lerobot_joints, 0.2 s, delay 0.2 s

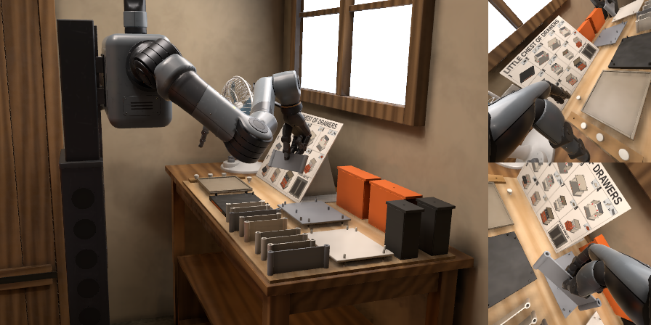R joints 38 39 -43 120 47 -98 38, 489 -77 943, -31 -19 -93, 84 42 -36, 0, tips 16 40 123, 24 55 124, 6 53 125, -13 42 57. L joints -37 53 23 132 72 -59 -20, 381 398 899, 1 -2 -100, -87 49 -2, 96, tips 17 13 122, 29 -106 123, 6 -107 125, -13 -40 67. Torso joints 675. Base. Camera -106 -1544 1262, 29 93 -21, 96 -29 1
{"right_j1.pos": 37.6, "right_j2.pos": 39.1, "right_j3.pos": -43.4, "right_j4.pos": 120.0, "right_j5.pos": 46.8, "right_j6.pos": -97.8, "right_j7.pos": 37.9, "right_grip.pos": 0, "right_thumb_x.pos": 16.4, "right_thumb_y.pos": 40.5, "right_thumb_z.pos": 123.3, "right_index_x.pos": 24.2, "right_index_y.pos": 55.0, "right_index_z.pos": 124.2, "right_middle_x.pos": 5.6, "right_middle_y.pos": 52.8, "right_middle_z.pos": 124.7, "right_ring_x.pos": -13.5, "right_ring_y.pos": 42.2, "right_ring_z.pos": 56.9, "left_j1.pos": -37.1, "left_j2.pos": 53.5, "left_j3.pos": 22.5, "left_j4.pos": 131.9, "left_j5.pos": 72.2, "left_j6.pos": -59.4, "left_j7.pos": -20.1, "left_grip.pos": 100, "left_thumb_x.pos": 16.9, "left_thumb_y.pos": 12.9, "left_thumb_z.pos": 121.9, "left_index_x.pos": 29.1, "left_index_y.pos": -106.0, "left_index_z.pos": 123.5, "left_middle_x.pos": 5.6, "left_middle_y.pos": -106.9, "left_middle_z.pos": 124.6, "left_ring_x.pos": -13.1, "left_ring_y.pos": -40.1, "left_ring_z.pos": 66.9, "t1.pos": 675.0, "forward.pos": 0.0, "left.pos": 0.0, "turn_left.pos": 0.0}

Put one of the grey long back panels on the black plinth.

{"right_j1.pos": 35.3, "right_j2.pos": 32.5, "right_j3.pos": -55.6, "right_j4.pos": 121.3, "right_j5.pos": 23.2, "right_j6.pos": -94.8, "right_j7.pos": 57.5, "right_grip.pos": 0, "right_thumb_x.pos": 19.6, "right_thumb_y.pos": 65.4, "right_thumb_z.pos": 112.3, "right_index_x.pos": 23.1, "right_index_y.pos": 43.2, "right_index_z.pos": 119.2, "right_middle_x.pos": 5.6, "right_middle_y.pos": 39.0, "right_middle_z.pos": 116.8, "right_ring_x.pos": -13.2, "right_ring_y.pos": 41.4, "right_ring_z.pos": 57.4, "left_j1.pos": -37.1, "left_j2.pos": 53.4, "left_j3.pos": 22.6, "left_j4.pos": 132.0, "left_j5.pos": 72.2, "left_j6.pos": -59.4, "left_j7.pos": -20.2, "left_grip.pos": 100, "left_thumb_x.pos": 16.8, "left_thumb_y.pos": 12.6, "left_thumb_z.pos": 122.0, "left_index_x.pos": 29.1, "left_index_y.pos": -106.0, "left_index_z.pos": 123.5, "left_middle_x.pos": 5.6, "left_middle_y.pos": -106.9, "left_middle_z.pos": 124.6, "left_ring_x.pos": -12.9, "left_ring_y.pos": -40.2, "left_ring_z.pos": 66.8, "t1.pos": 675.0, "forward.pos": 0.0, "left.pos": 0.0, "turn_left.pos": 0.0}
